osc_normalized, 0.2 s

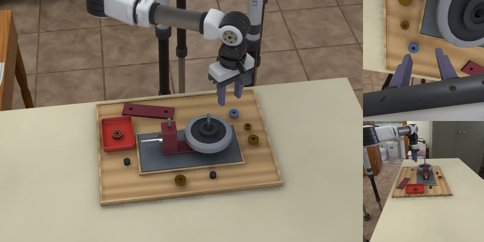R 622 149 112, 1 0 -100, 71 -71 1, 42. Base. Camera 1763 281 1227, -67 -15 -73, -21 98 -1

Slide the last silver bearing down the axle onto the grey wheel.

[-0.123, 0.048, -0.217, 0.005, -0.002, -0.032, 0.24, 0.000, 0.000, 0.000]
